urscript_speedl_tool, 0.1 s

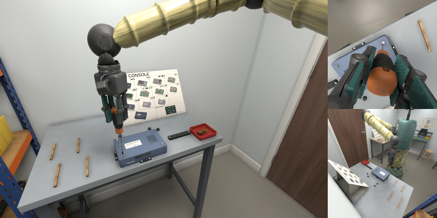R -158 248 448, 1 100 0, -95 1 31, 31. Base. Camera 472, 0 44 90, 100 -1 0

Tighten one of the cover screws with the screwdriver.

speedl(in_tool([0.000, 0.010, 0.003, -0.01, -0.01, -1.92]), a=5)
rq_move(206)
set_base([0.000, 0.000, 0.00])
